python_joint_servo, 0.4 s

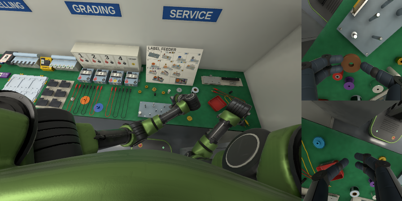R joints 34 -11 132 -19 -85 -153, 343 -441 143, 0 0 -100, -42 91 0, 13, tips 0 -16 146, 12 15 147, -12 14 147. L joints -56 18 85 -41 -103 -95, 413 -150 75, 0 0 -100, 79 61 0, 34, tips 0 26 128, 12 -25 130, -12 -25 131. Torso joints 660. Base. Camera 92 3 843, 42 4 -91, 10 -100 0
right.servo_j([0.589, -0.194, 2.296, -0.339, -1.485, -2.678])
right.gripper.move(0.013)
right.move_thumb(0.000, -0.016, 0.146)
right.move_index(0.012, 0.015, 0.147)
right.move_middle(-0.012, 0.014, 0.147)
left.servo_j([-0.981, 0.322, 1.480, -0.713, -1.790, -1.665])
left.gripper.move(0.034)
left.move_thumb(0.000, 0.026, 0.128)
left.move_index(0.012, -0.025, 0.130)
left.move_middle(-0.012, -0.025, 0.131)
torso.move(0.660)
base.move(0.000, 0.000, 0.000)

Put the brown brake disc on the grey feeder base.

right.move_middle(-0.012, 0.015, 0.147)
left.servo_j([-0.796, 0.154, 1.813, -0.655, -1.674, -2.065])
left.gripper.move(0.019)
left.move_thumb(0.000, 0.018, 0.125)
left.move_index(0.012, -0.019, 0.128)
left.move_middle(-0.012, -0.018, 0.128)
